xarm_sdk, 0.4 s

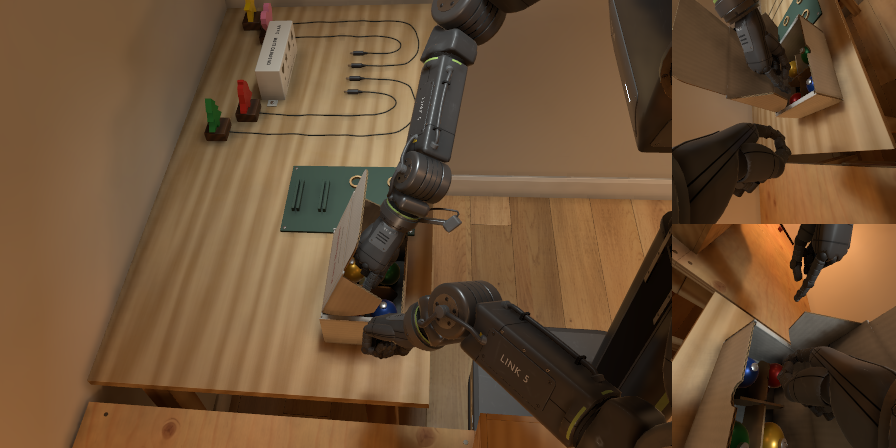R 438 58 89, 23 -12 -97, 51 86 2, 0, tips 27 66 79, 24 92 102, 4 34 54, -9 32 49, -19 31 46. L 404 256 146, 27 45 -85, -68 71 16, 0, tips 28 -66 79, 24 -93 102, 5 -34 53, -9 -32 49, -19 -31 46. Base. Camera 344 646 983, 15 -61 -78, -99 -12 -10
right.set_servo_cartesian([438.5, 58.3, 89.3, 179.1, 14.7, 149.4])
right.set_gripper_position(0)
right.move_thumb(27.4, 66.1, 79.3)
right.move_index(24.1, 92.0, 102.1)
right.move_middle(4.3, 34.0, 53.6)
right.move_ring(-8.6, 31.8, 49.3)
right.move_little(-18.8, 31.5, 46.0)
left.set_servo_cartesian([404.3, 255.9, 146.5, 169.3, 30.0, -141.7])
left.set_gripper_position(0)
left.move_thumb(27.8, -65.8, 79.4)
left.move_index(24.2, -92.7, 102.0)
left.move_middle(4.7, -33.7, 53.5)
left.move_ring(-8.6, -31.6, 49.0)
left.move_little(-18.7, -31.2, 45.9)
base.move(0.0, 0.0, 0.0)

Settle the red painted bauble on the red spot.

right.set_servo_cartesian([443.0, 63.3, 76.0, 172.6, 9.0, 130.4])
right.move_thumb(27.7, 65.8, 80.0)
right.move_index(24.2, 91.8, 101.7)
right.move_middle(4.3, 34.0, 53.5)
right.move_ring(-8.8, 31.9, 49.7)
right.move_little(-19.0, 31.5, 46.2)
left.set_servo_cartesian([404.5, 255.9, 146.4, 169.3, 30.0, -141.7])
left.move_middle(4.8, -33.7, 53.4)
left.move_ring(-8.7, -31.6, 49.0)
left.move_little(-18.6, -31.2, 45.8)
base.move(0.2, 0.1, 0.0)
